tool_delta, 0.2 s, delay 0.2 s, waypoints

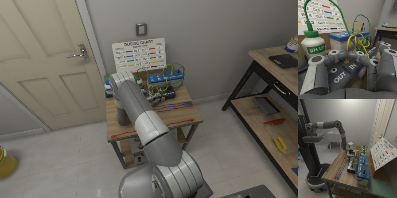R -10 810 744, 55 -1 84, 84 0 -55, 0, tips 0 -12 159, 30 94 177, 0 9 162, -30 100 174. Base. Head -28 50. Camera 1665, 0 77 64, 100 0 0

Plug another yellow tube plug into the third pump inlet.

R498500497500499500500t500516488m500474481r500499500 B500500499 E501500
